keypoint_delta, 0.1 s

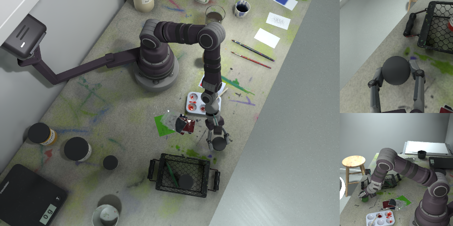R 175 870 163, 25 73 -63, -93 1 -37, 46. Camera 913, 1 95 30, 100 -1 0

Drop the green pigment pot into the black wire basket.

R499489499491501495509501503
